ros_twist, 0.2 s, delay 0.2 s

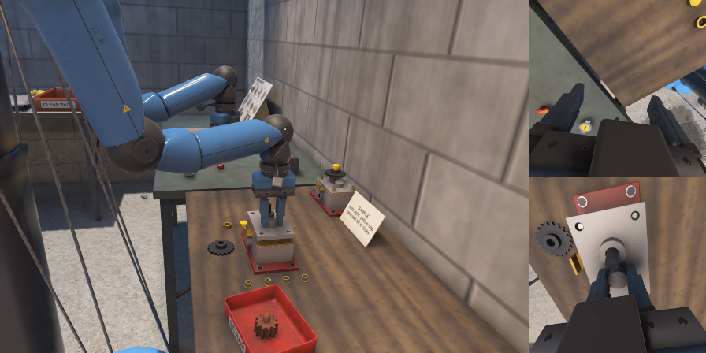R 465 -16 99, 0 0 -100, 100 1 0, 27. L 395 347 171, 0 0 -100, -70 -71 0, 94. Base. Camera 257 -781 517, 22 91 -36, 97 -22 4

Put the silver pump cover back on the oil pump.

right_twist: {linear: {x: -0.004, y: 0.000, z: -0.026}, angular: {x: 0.00, y: 0.00, z: 0.00}}
right_gripper: {position: 0.000}
left_twist: {linear: {x: 0.000, y: 0.000, z: 0.000}, angular: {x: 0.00, y: 0.00, z: 0.00}}
left_gripper: {position: 0.094}
cmd_vel: {linear: {x: 0.000, y: 0.000}, angular: {z: 0.00}}
